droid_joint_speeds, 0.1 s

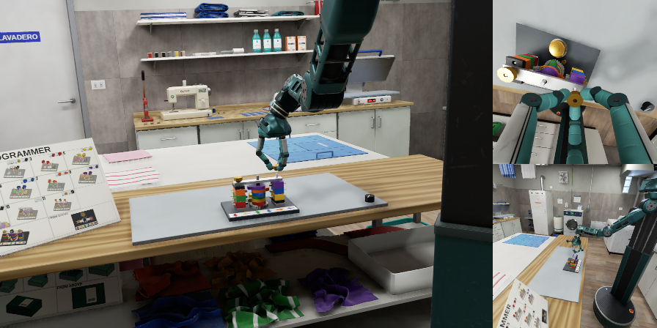R joints 53 40 55 39 -89 99, 446 -377 150, -1 -1 -100, -88 -48 1, 19, tips 0 -18 152, 16 9 151, -15 9 151. Torso joints 836. Base. Camera -143 789 473, 50 -83 -23, -86 -50 -5

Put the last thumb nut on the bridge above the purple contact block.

[0.02, -0.03, 0.01, 0.04, 0.02, -0.04, 0.97, 0.000, -0.014, 0.002, 0.000, 0.000, 0.000, -0.010, 0.010, 0.005, 0.000, 0.000, 0.000, 0.00]
